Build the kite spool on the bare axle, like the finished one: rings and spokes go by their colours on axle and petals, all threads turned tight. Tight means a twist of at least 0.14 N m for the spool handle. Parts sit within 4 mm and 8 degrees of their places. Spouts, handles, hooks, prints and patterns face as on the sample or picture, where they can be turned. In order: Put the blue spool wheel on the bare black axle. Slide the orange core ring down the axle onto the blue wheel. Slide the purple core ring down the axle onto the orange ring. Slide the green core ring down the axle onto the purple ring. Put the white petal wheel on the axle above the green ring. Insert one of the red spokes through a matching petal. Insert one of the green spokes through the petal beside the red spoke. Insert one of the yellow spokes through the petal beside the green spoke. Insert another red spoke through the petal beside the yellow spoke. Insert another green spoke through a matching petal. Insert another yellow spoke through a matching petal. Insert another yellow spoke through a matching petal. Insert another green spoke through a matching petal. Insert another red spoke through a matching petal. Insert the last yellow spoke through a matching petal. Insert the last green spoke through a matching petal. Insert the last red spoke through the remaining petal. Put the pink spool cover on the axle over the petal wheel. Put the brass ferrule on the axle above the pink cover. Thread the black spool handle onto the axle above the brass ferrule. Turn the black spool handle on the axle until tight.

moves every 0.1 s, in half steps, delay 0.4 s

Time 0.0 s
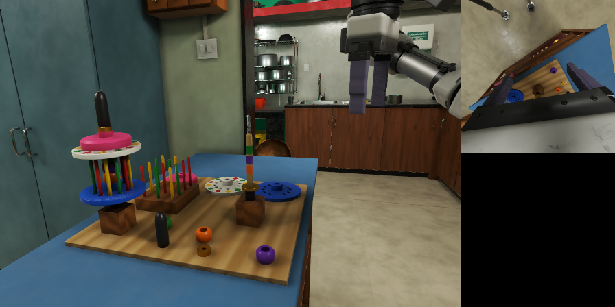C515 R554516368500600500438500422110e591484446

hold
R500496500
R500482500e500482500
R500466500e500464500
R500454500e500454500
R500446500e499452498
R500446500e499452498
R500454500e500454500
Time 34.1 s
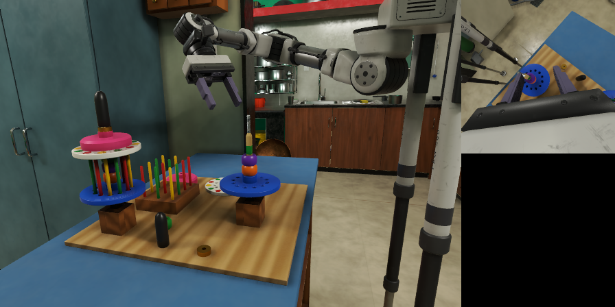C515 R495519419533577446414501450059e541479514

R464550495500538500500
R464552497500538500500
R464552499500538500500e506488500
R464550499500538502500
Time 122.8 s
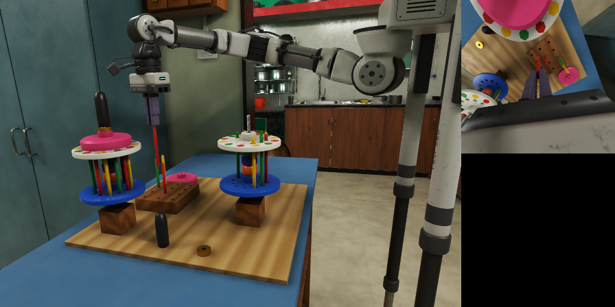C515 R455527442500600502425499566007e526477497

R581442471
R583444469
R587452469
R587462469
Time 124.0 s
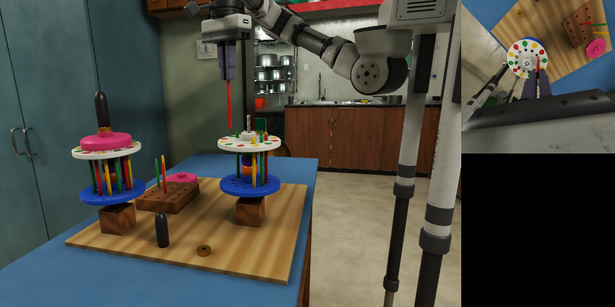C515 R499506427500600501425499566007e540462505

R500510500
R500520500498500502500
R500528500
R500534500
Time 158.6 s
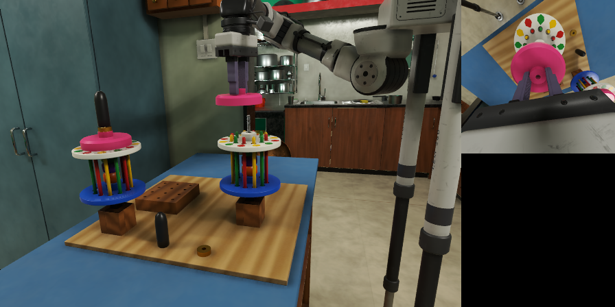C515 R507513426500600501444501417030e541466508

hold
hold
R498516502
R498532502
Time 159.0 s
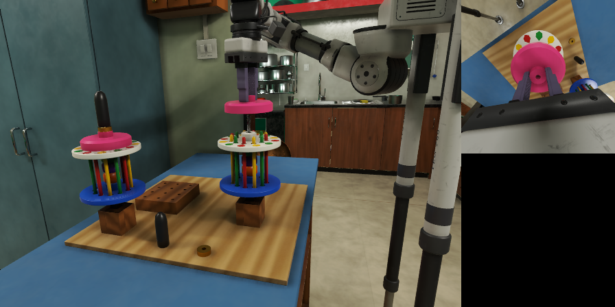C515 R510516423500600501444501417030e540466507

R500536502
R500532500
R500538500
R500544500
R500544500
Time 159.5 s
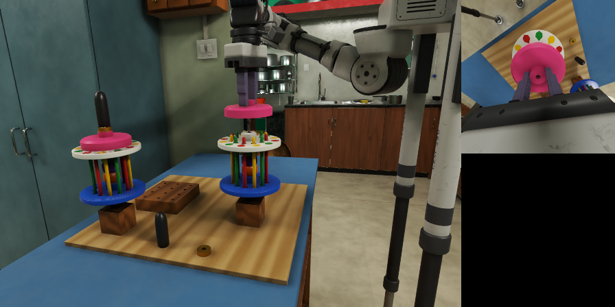C515 R509521423500600501444501417030e539469508

R500536500
R500520500
hold
hold
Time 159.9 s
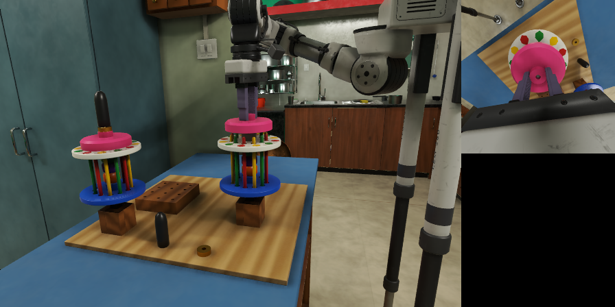C515 R510529423500600501445501417030e538472508

R500500500500500500522
hold
hold
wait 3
R500496500
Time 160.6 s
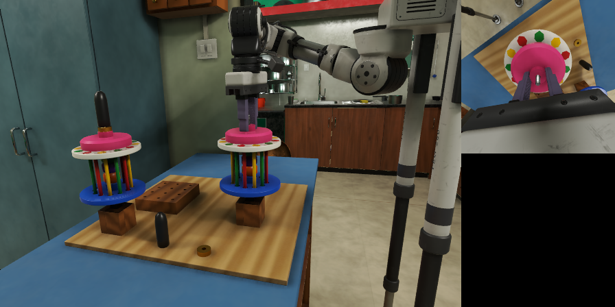C515 R510533423500600501445501417030e537474508

R500480500
R496460496
R488442488498502498500
R479436475498504496500
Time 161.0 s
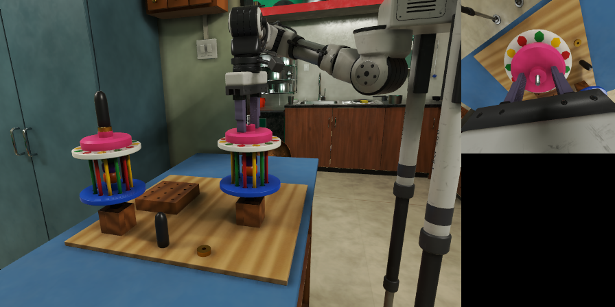C515 R510533423500600501445501417052e537473508

R464456453496506494500
R450484432494506490500
R441516424492508490500
R439540424490508490500
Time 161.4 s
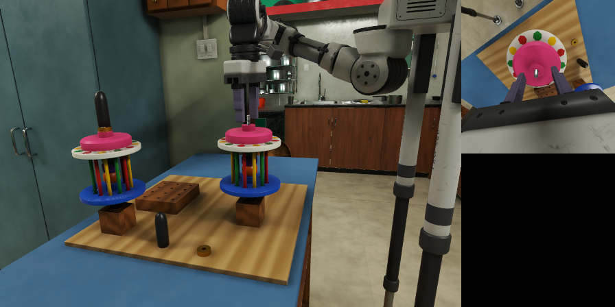C515 R508523421501600500444501417052e536469505

R444560430490508492500
R452576438492506492500
R464592453494504494500
R473602467496504498500
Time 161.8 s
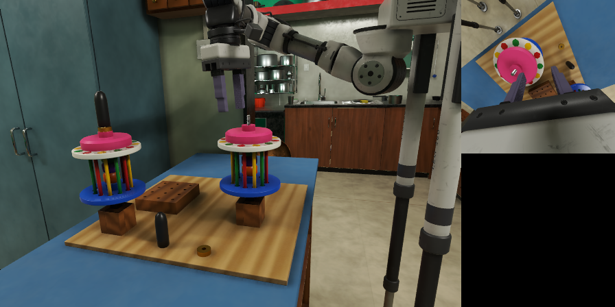C515 R495523405509599495439501421052e524472492

R481606477496504500500
R487608482498502498500
R489610484498500498500
R488608486498502500500
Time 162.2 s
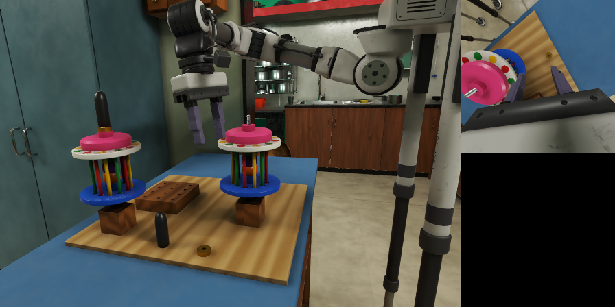C515 R487542394514599491436502423052e515483483

R488606488498502500500
R490596490
R494560494498500500500
R498520498
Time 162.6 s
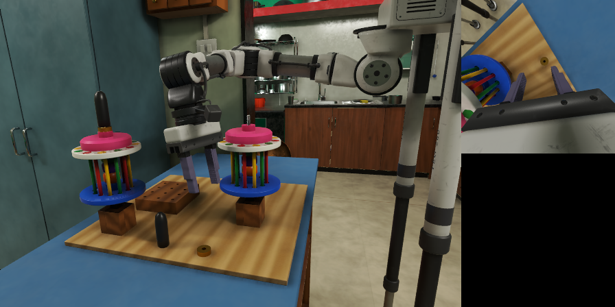C515 R485566390515598489435501424052e511495480

hold
hold
R500500500
hold
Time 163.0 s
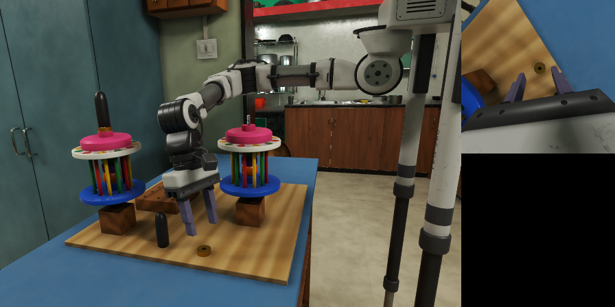C515 R483579389516598488435501424052e510503477

Re498470494
Re497436484
R500498498e497424476
Re499424470
Re501422464
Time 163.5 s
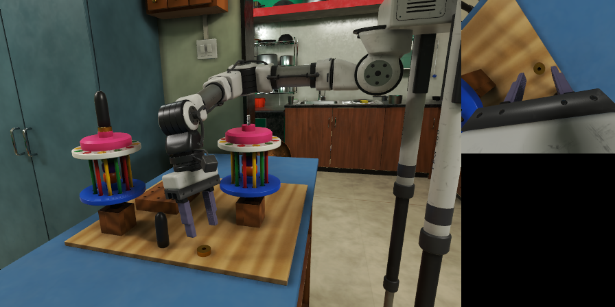C515 R484579389516598488435501424052e510501477

R500500498e505426462
Re507432458
Re508438454
R500500500e510442454
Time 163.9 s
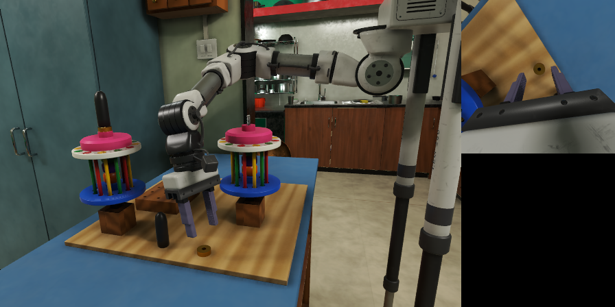C515 R484579389516598488435501424052e510484471

Re507460464
hold
R500500500
hold
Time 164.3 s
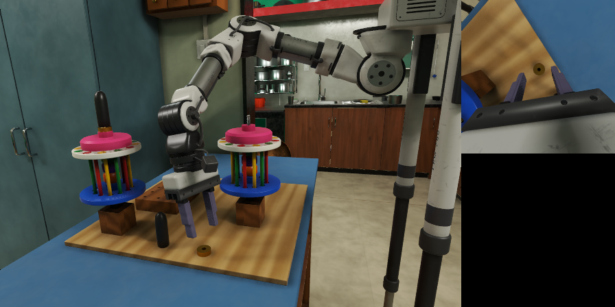C515 R484579389516598488435501424052e512470461

hold
R500512500e496516506
R500526502e490536514
R498544504e485554522
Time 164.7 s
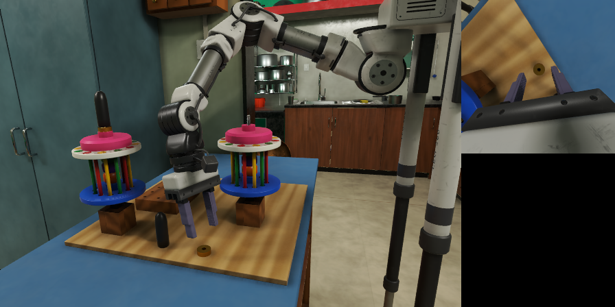C515 R484579389516598488435501424052e512468459

R498552502e483566521
R500544500e487556516
R500528500500500500460e494534510
R500514500500500500460e496518502
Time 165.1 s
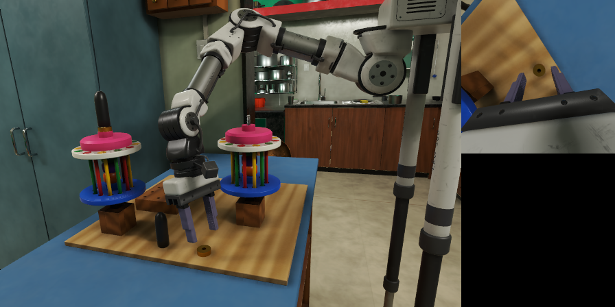C515 R483584389516598488435501424052e510475462

R500506500500502500460
R500502500
R500500500500500500460
R500500500500498500471
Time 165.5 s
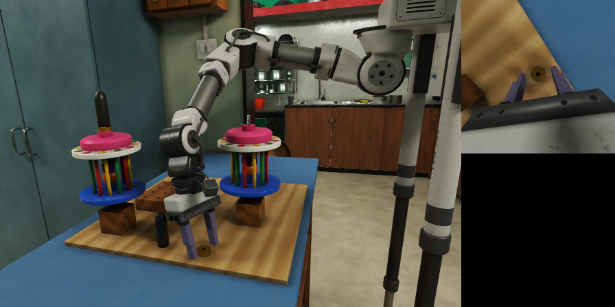C515 R484591389516598488435501424052e508484464

hold
hold
hold
hold
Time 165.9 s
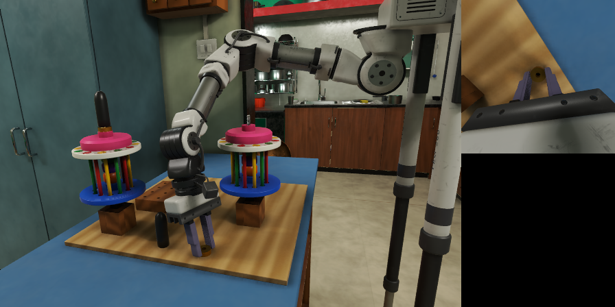C515 R483592389516598488435501424028e508484464

R500482500
R500458502
R502430504
R504410504e517466531
R504396504e521468537
R506394508e519480539
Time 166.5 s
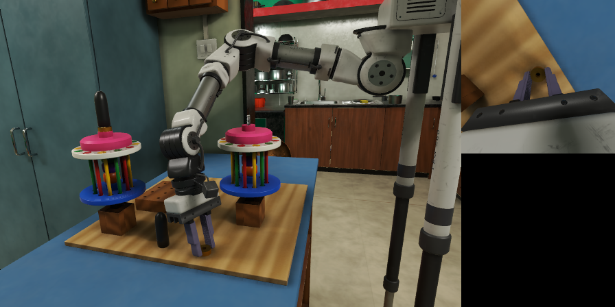C515 R483589389516598488435501424028e509481465

R510396510e518494547
R510396514e516500545
R517400523e520496545
R523402529e522500547
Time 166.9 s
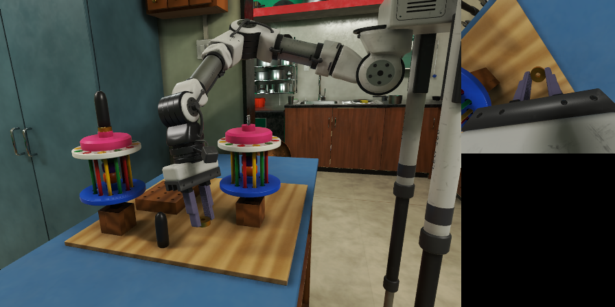C515 R484569390515598488435501424028e513474473

R529406535e526494547
R533410539e526496547
R538416547e534490551
R546424556e538498555
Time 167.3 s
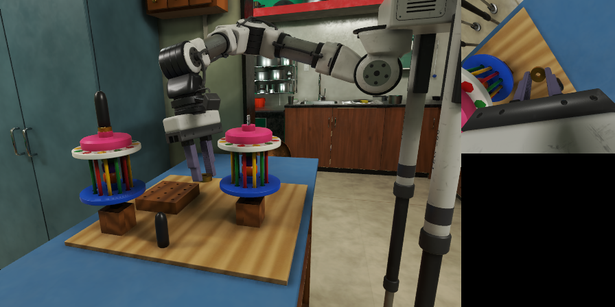C515 R487547394515598488435501424028e518474483

R552434564e542508561
R556448568e548506564
R556470568e554500562
R552490562
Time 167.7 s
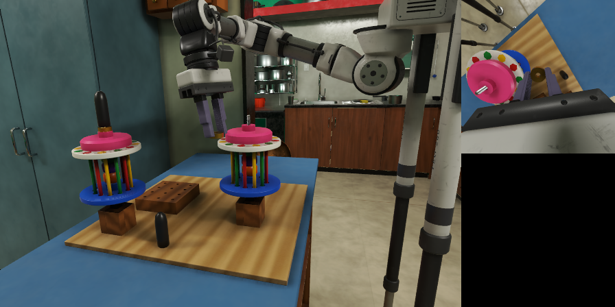C515 R494527403515598487435500424028e525472494

R537510543
R519522525
R508518510
hold
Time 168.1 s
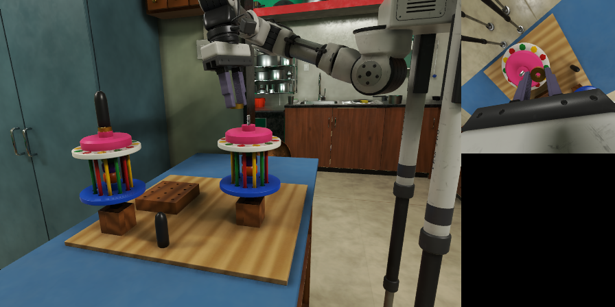C515 R507518419515598487434500424028e537473508

hold
hold
R500510500
R500520500
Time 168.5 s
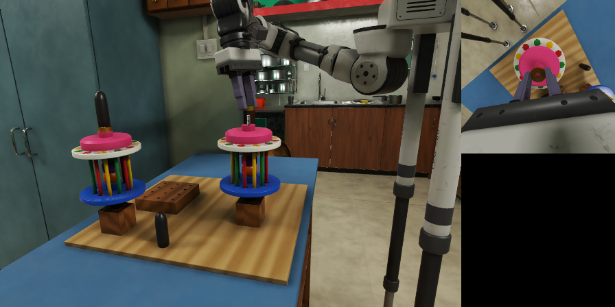C515 R510521423516598487435501424028e539475511

R500524502
R500524500
R500526500
R500526500
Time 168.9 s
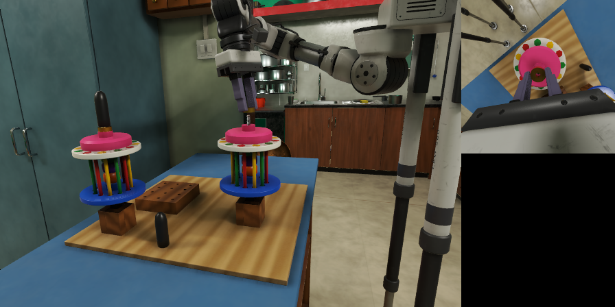C515 R510524423516598487435501424028e539476511

R500516500
hold
R500500500
hold
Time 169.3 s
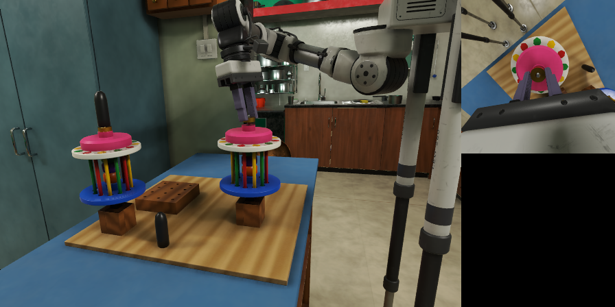C515 R510528423516598487435501424028e539479512

R500500500500500500522
hold
hold
hold
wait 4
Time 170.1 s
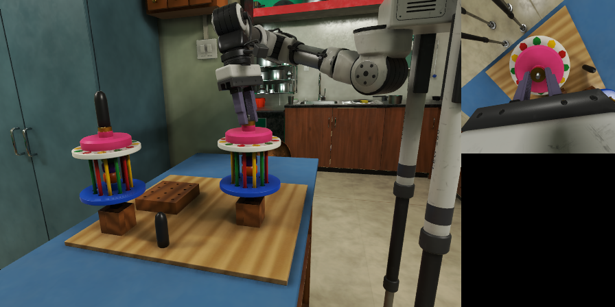C515 R510529423516598487435501424029e539479512

R500498500
R498482500
R494464498500498500500
R482454491502492502500
R471454485502484502500
